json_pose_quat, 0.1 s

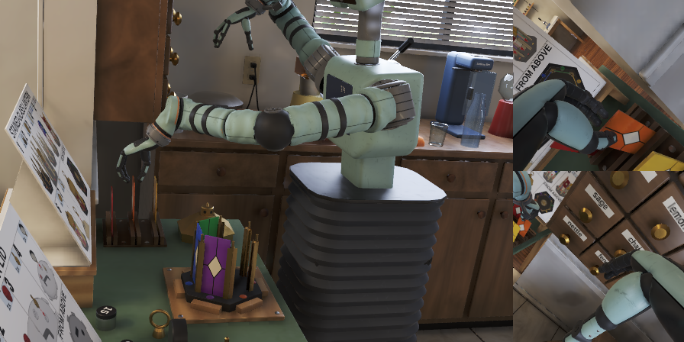R 346 -228 448, 0 0 -100, 100 0 0, 81, tips 13 -10 103, 18 89 104, 3 90 105. L 631 48 134, 0 0 -100, -100 7 0, 17, tips 13 -24 104, 18 -54 105, 4 -54 105. Base. Camera 745 1551 649, -26 -92 -30, -96 24 11
{"right": {"position": [0.346, -0.228, 0.448], "rotation": [0.000, -0.707, -0.707, 0.000], "gripper": 0.081, "thumb": [0.013, -0.010, 0.103], "index": [0.018, 0.089, 0.104], "middle": [0.003, 0.090, 0.105]}, "left": {"position": [0.631, 0.048, 0.134], "rotation": [0.003, -0.682, 0.731, 0.000], "gripper": 0.017, "thumb": [0.013, -0.024, 0.104], "index": [0.018, -0.054, 0.105], "middle": [0.004, -0.054, 0.105]}, "base": [0.000, 0.000, 0.000]}

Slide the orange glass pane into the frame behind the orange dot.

{"left": {"position": [0.631, 0.048, 0.118], "rotation": [0.004, -0.682, 0.731, 0.000], "thumb": [0.013, -0.025, 0.104]}}
